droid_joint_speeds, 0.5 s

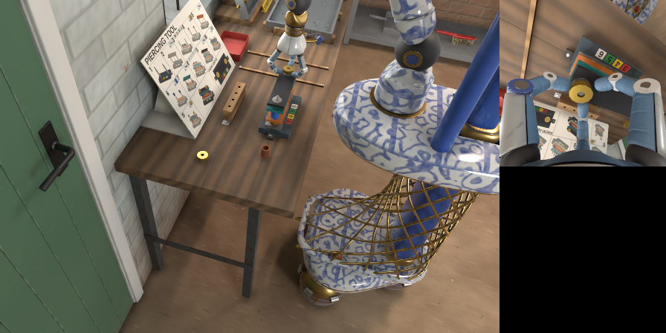R joints 12 26 -7 127 8 27 -113, 405 -107 896, 1 1 -100, 3 100 1, 40, tips 0 -28 132, 24 14 132, -24 14 132. Torso joints 573. Base. Camera 231 1048 1745, 15 -64 -75, -96 -29 5

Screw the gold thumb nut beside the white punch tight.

[0.38, 0.01, 0.44, -0.01, -0.46, 0.02, -1.25, 0.79, 0.000, 0.003, 0.001, -0.011, -0.006, 0.000, 0.011, -0.008, 0.000, 0.000, 0.000, 0.000, 0.000]
